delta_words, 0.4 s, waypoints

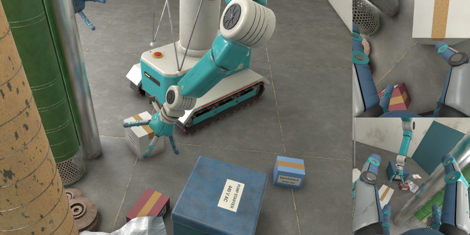R -318 379 1099, 62 7 -78, -77 24 -59, 126, tips 0 -73 123, 72 0 123, 0 72 123, -72 0 123. L -85 698 770, -46 88 12, 19 -3 98, 109, tips 0 61 123, 96 0 108, 0 -61 123, -94 0 111. Camera 840, 0 61 79, 100 0 0

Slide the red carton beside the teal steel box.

R right 0 tipaway 0 L right 9 down 10 near 52 ccw 25 tipright 2 open 1t500500500m500499500r497500497
